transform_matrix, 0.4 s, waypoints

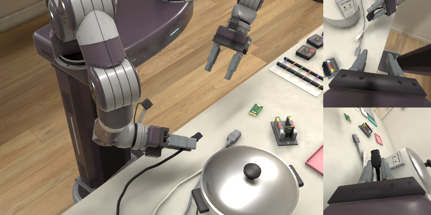R 345 -102 110, 70 65 -30, 53 -19 82, 25. L 277 122 183, 6 -68 -73, -100 -7 -1, 55. Base. Camera 752 -702 976, -45 54 -71, 77 64 0
right matrix: -0.482 0.533 0.696 0.345 0.733 -0.190 0.653 -0.102 0.480 0.825 -0.299 0.110; gripper: 0.025
left matrix: 0.046 -0.997 0.059 0.277 -0.728 -0.074 -0.681 0.122 0.684 -0.011 -0.729 0.183; gripper: 0.055
base: 0.000 0.000 0.000

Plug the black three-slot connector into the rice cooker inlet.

right matrix: -0.095 0.665 0.741 0.355 0.713 -0.474 0.517 -0.154 0.695 0.577 -0.429 0.099; gripper: 0.000
left matrix: 0.047 -0.997 0.059 0.277 -0.728 -0.075 -0.681 0.122 0.684 -0.011 -0.730 0.183
